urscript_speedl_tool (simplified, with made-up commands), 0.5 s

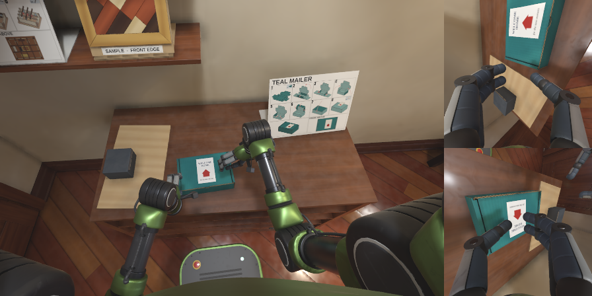R 14 792 365, -65 74 -16, -72 -67 -18, 19, tips 0 -19 146, 12 17 147, -12 17 147. L -160 764 275, -2 74 67, 12 67 -73, 40, tips 0 30 145, 12 -28 147, -12 -28 146. Base. Camera 956, 0 87 49, 100 0 0

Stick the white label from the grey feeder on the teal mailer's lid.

right: speedl(in_tool([-0.001, -0.039, -0.103, 0.00, 0.00, 0.00]), a=5)
right: rq_move(218)
right: set_thumb([0.000, 0.000, 0.000])
right: set_index([0.000, 0.000, 0.000])
right: set_middle([0.000, 0.000, 0.000])
left: speedl(in_tool([0.001, 0.000, 0.000, 0.00, 0.00, 0.00]), a=5)
left: rq_move(173)
left: set_thumb([0.000, 0.000, 0.000])
left: set_index([0.000, 0.000, 0.000])
left: set_middle([0.000, 0.000, 0.000])
set_base([0.000, 0.000, 0.000])
